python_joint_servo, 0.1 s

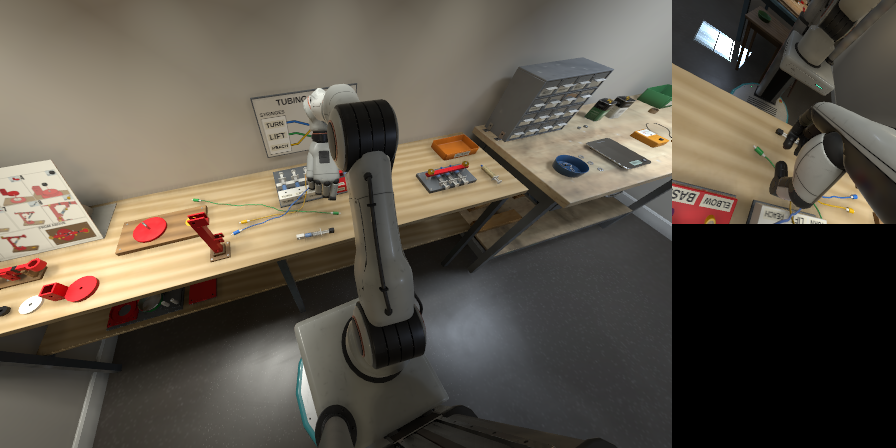R joints 8 37 78 -33 115 147, 589 -76 967, 14 0 -99, -96 26 -14, 13, tips 25 42 155, 25 91 157, 9 62 105, -14 57 94, -30 55 85. Torso joints 532. Base. Camera 10 129 1589, 55 -22 -81, -37 -93 0
arm.servo_j([0.141, 0.640, 1.365, -0.583, 2.009, 2.566])
arm.gripper.move(0.013)
arm.move_thumb(0.025, 0.042, 0.155)
arm.move_index(0.025, 0.091, 0.157)
arm.move_middle(0.009, 0.062, 0.105)
arm.move_ring(-0.014, 0.057, 0.094)
arm.move_little(-0.030, 0.055, 0.085)
torso.move(0.532)
base.move(0.000, 0.000, 0.000)

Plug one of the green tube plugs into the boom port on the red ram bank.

arm.servo_j([0.056, 0.695, 1.341, -0.709, 2.058, 2.614])
arm.move_little(-0.030, 0.055, 0.084)
